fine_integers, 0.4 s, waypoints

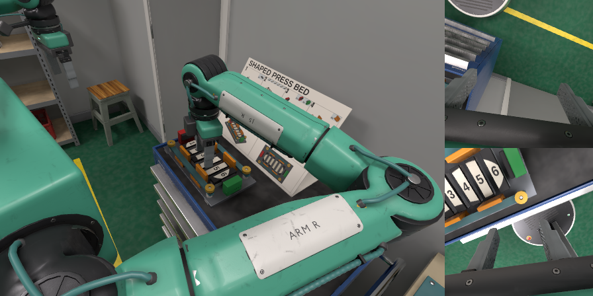R 433 -46 174, 0 1 -100, -43 -91 -1, 55. L 297 380 275, 0 0 -100, 0 100 0, 110. Base. Camera 108 -388 593, 58 50 -64, 69 -73 5
43279,-4553,17379,-30600,6832,65,5505,29733,38009,27529,13,-31398,45,11000,0,0,0

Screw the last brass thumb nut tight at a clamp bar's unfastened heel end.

40984,-13985,17318,-31319,2359,175,6705,29721,37979,27536,14,-31407,9,11000,1,-3,-4
